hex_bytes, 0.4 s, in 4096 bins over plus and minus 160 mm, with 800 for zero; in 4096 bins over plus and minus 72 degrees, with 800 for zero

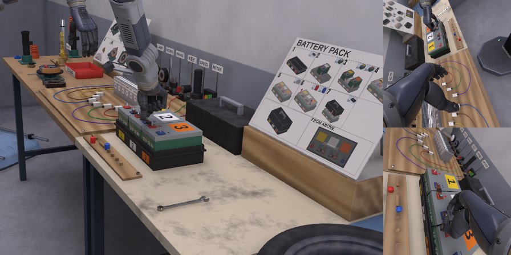R -110 425 1289, 0 100 0, 18 0 98, 7, tips 18 31 107, 18 64 108, 6 43 74, -10 40 66, -21 39 59. L -394 283 1646, -19 97 18, -69 -26 67, 85, tips 15 3 124, 21 -97 125, 4 -97 125, -12 -98 122, -27 -94 107. Base. Camera 534, 2 32 95, 100 -6 0

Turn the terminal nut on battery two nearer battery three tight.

81A8217FA7F67F9312ED88008008008008008008008008008008008008008008007FB8038038008008001CB800800800800800800800800800800800800800800800800800800
